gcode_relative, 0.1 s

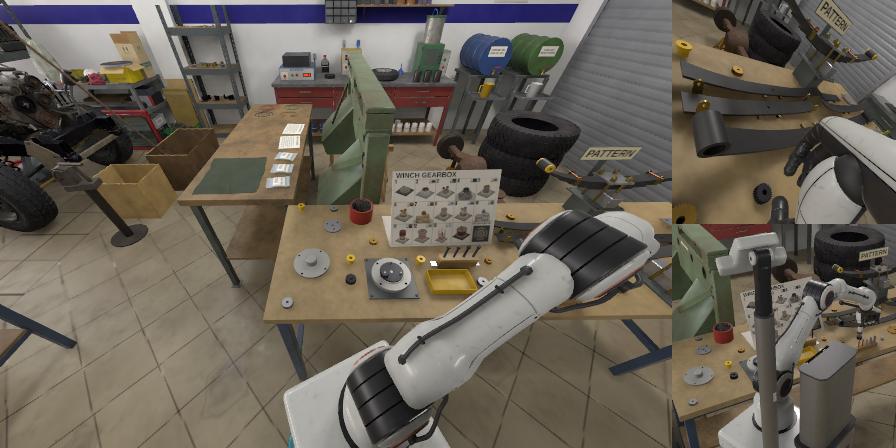R 113 -774 53, 0 0 -100, 25 -97 0, 18, tips 25 39 154, 24 94 157, 9 62 105, -14 58 93, -30 55 84. Base. Camera 14 118 720, 66 -31 -69, -42 -91 0

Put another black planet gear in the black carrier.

G91 G1 X0.0 Y0.0 Z0.0 A0.0 B0.0 C0.0 S17.5
